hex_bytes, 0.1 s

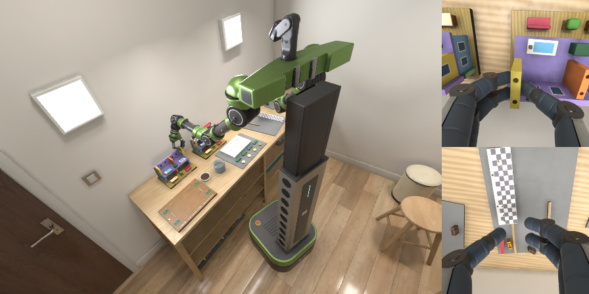R 267 911 1657, 0 100 0, -54 0 -84, 24, tips 0 -21 146, 12 20 147, -12 20 147. L -476 986 1182, 4 100 4, -71 6 -70, 6, tips 0 12 144, 12 -11 146, -12 -10 146. Base. Camera 2005, -10 65 75, 99 16 0

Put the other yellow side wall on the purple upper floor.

800800800800800800CFB8008008008008008008008008007F8805837800800800FFF800800800800800800800800800800800800
